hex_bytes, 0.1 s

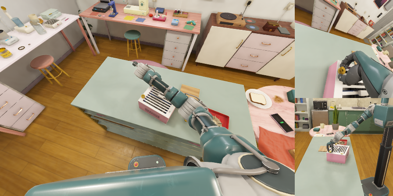R 43 606 501, -1 100 0, 79 1 61, 21, tips 15 25 125, 24 62 126, 6 62 125, -10 42 56, -22 42 51. Base. Head -5 58. Camera 739, 0 85 53, 100 0 0

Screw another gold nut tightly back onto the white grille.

8028007FC805801755C0B80080080080080080080080C801800800800800800800800800800800800
